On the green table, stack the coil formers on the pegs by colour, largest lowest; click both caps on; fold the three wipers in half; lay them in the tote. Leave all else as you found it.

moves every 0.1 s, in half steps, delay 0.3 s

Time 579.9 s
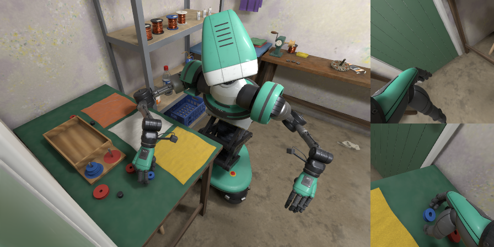C543 R460671352500600500466500406047t515516624i523578625m506578625r490541566l479539560e441646453 L616699343500600501558499581096t515512623i521394624m504394625r487393622l472396602e649675438

hold
Rm501500501
hold
R502498501m501501501
Rt500503500i500498500m500497500
Rt500509500i500492500m500491500
Rt500512500i500489500m500487499
Rt500511500i500489500m500487500
Rt500510500i500491500m500495500
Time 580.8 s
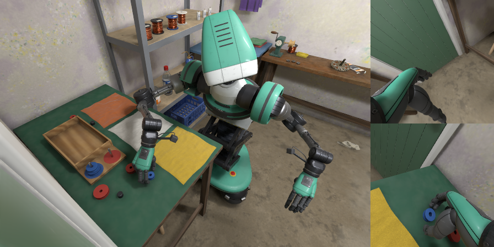C543 R460671352500600500466500406047t515516624i523577625m507578626r490541566l479539560e441646453 L616699343500600501558499581096t515512623i521394624m504394625r487393622l472396602e649675438

Rt501503499i500499500m499499499
Rt502513496i499497498m499496497r500500498l500500498
Rt503521493i499492497m499491496r500500497
Rt502522493i499489497m500490496l501500497
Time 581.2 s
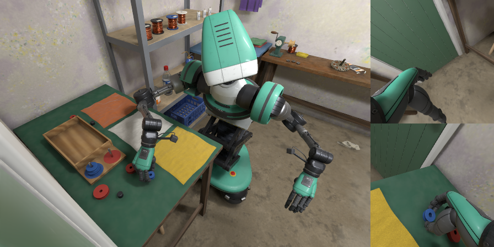C543 R460671352500600500467500406028t514524625i524567626m507566626r490541566l479539560e441646453 L616699343500600501558499581096t515512623i521394624m504394625r487393622l472396602e649675438

Ri498487497m500489496r500500497
Rr500500497l501501497
Rr500500497
Rr500500497l500500498
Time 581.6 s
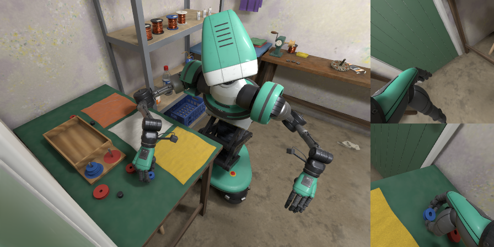C543 R460671352500600500467500406026t515527624i524569625m506566625r490541564l479539557e441646453 L616699343500600501558499581096t515512623i521394624m504394625r487393622l472396602e649675438

Rr500500497l500500498
hold
R500496500r499501498l500501498
R500484500
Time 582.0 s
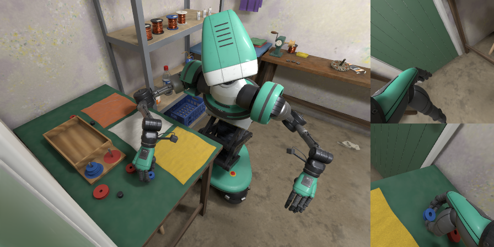C543 R460671352500600500467500406025t515526624i523568625m506566625r490541560l479540554e441646453 L616699343500600501558499581096t515512623i521394624m504394625r487393622l472396602e649675438

R497468500
R480456502r500501499l500501499
R460452501
R442454501
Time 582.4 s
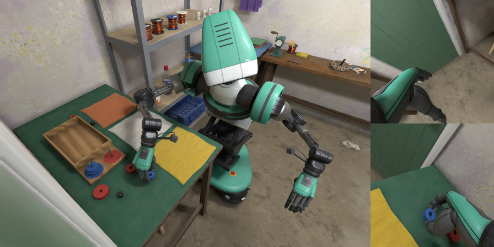C543 R460670352500600500467500406025t515526624i523568625m506566625r490541557l479541552e441645453 L616699343500600501558499581096t515512623i521394624m504394625r487393622l472396602e649675438

R436460502500502500500t501521494r500501499
R433460502
R433462502
R431460502
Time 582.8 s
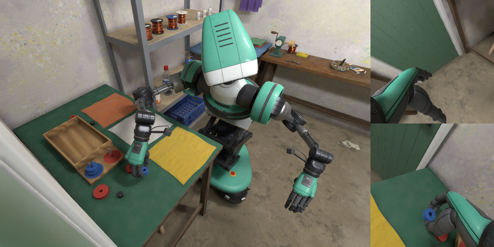C543 R454661352500600500467500406025t515526624i523568625m506566625r490542557l478542551e440641453 L616699343500600501558499581096t515512623i521394624m504394625r487393622l472396602e649675438

R431464502499502502500
R429472504
R427484507499502502500e496482505
R423492509e495484509
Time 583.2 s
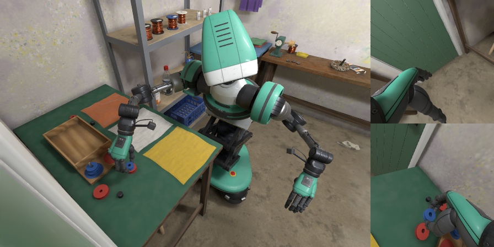C543 R440653352500600500466500406026t515526624i523568625m506566625r490543556l478542551e439638454 L616699343500600501558499581096t515512623i521394624m504394625r487393622l472396602e649675438

R421496510500502500500
R421500510500504500500
R423496509
R424496510
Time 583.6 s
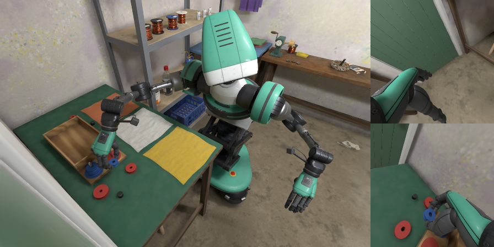C543 R425649353500600500465500406026t515526624i523568625m506566625r490543556l478542551e438634455 L616699343500600501558500581096t515512623i521394624m504394625r487393622l472396602e649675438

R427496510500502503500
R438498509
R456498506499502502500
R476498504
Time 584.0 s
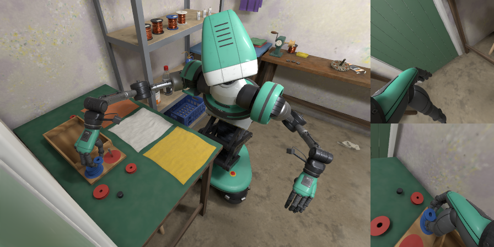C543 R409649355500600500463500407025t515526624i523568625m506566625r490543556l478542551e439632454 L616699343500600501558499581096t515512623i521394624m504394625r487393622l472396602e649675438

hold
hold
hold
hold
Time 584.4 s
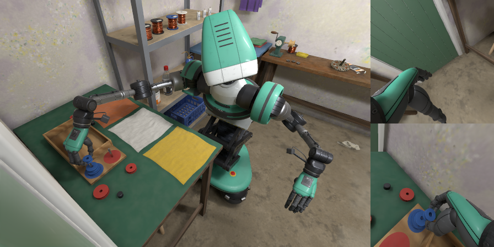C543 R399649357500600500462499407025t515526624i523568625m506566625r490543556l478542551e439630452 L616699343500600501558499581096t515512623i521394624m504394625r487393622l472396602e649675438

R500504500
R500508500
R500510500
R500508500
R500506500
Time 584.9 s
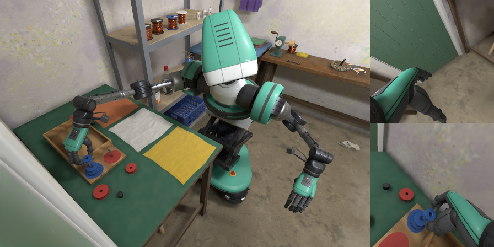C543 R399649357499600499462499408025t515526624i523568625m506566625r490543556l478542551e439630452 L616699343500600501558499581096t515512623i521394624m504394625r487393622l472396602e649675438

R502504501
R502504501
R500506500
R500506500
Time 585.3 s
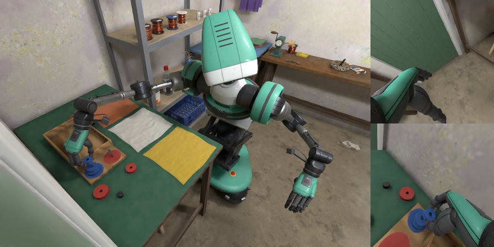C543 R399651356499600499462499408025t515526624i523568625m506566625r490543556l478542551e439632452 L616699343500600501558499581096t515512623i521394624m504394625r487393622l472396602e649675438

R500508500
R502506501
R502506501
R500506500
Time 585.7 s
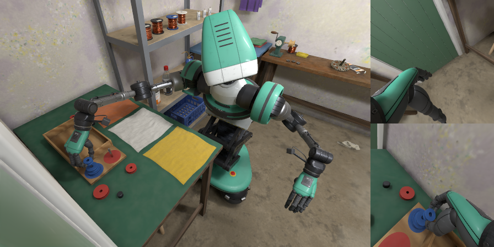C543 R399652356499600499462499408025t515526624i523568625m506566625r490543556l478542551e439632452 L616699343500600501558499581096t515512623i521394624m504394625r487393622l472396602e649675438

R500506500
R500506500t500522493m500491497
R500506500
R500506500
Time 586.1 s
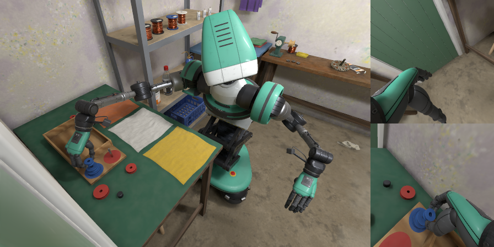C543 R399653357499600499462499408025t515526624i523568625m506566625r490543556l478542551e439633453 L616699343500600501558499581096t515512623i521394624m504394625r487393622l472396602e649675438

R500508500
R502508501t503521493m499489496
R502508501
R500508500
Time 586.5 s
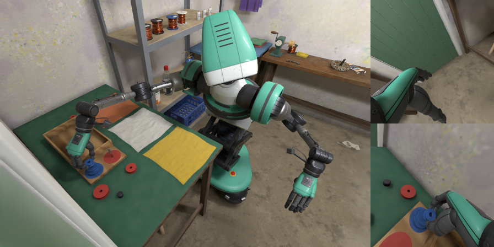C543 R399655356499600499462499408025t513527624i523568625m507566625r490543556l478542551e439634453 L616699343500600501558499581096t515512623i521394624m504394625r487393622l472396602e649675438

R499508502
R500510500
R500508500
R500508500
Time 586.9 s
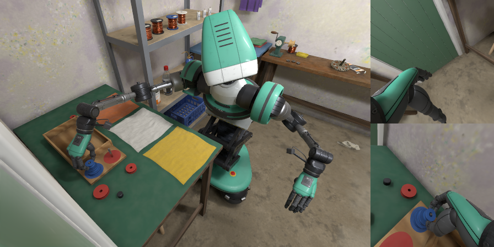C543 R399657357499600499462499408025t513526624i523568625m506566625r490543556l478542551e439635453 L616699343500600501558499581096t515512623i521394624m504394625r487393622l472396602e649675438

Rt504521494i499488496
R502504501
R502506501
R499506502
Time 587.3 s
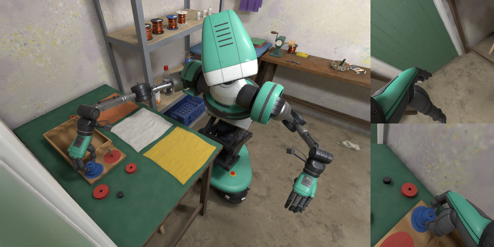C543 R399659356500600499462499408025t513526624i523568625m506566625r490543556l478542551e439636454 L616699343500600501558499581096t515512623i521394624m504394625r487393622l472396602e649675438

R500500500
hold
R500500500
hold
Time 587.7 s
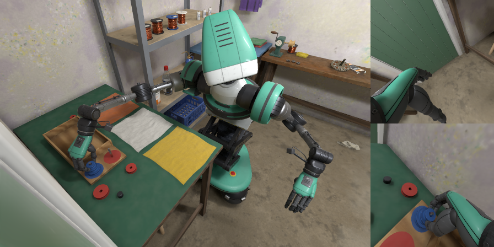C543 R399659357499600499462499408025t514526624i524567625m506565625r490543556l478542551e439636454 L616699343500600501558500581096t515512623i521394624m504394625r487393622l472396602e649675438

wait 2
Rt501514496i499492498m500494498
Rt500503500i500498500m500499500
Rt500499500i500501500m500501500
Rt500499500i500501500m500501500
Rt500499500i500502500m500502500
Rt500498500i500502500m500502500
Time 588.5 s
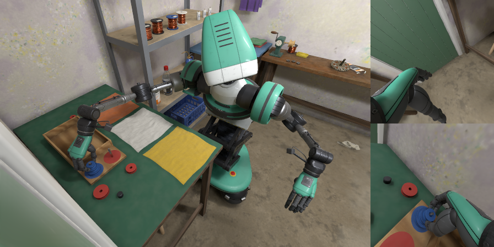C543 R399659357499600499462499408027t514525624i524568625m506566625r490543556l478542551e439636454 L616699343500600501558499581096t515512623i521394624m504394625r487393622l472396602e649675438

Rt500494500i500506500m500508500r500499502l500499501
Rt501495500m500510500r500497503l500499503
Rm500509500r500498506l500499503
Rm500503500r500499504l501499506
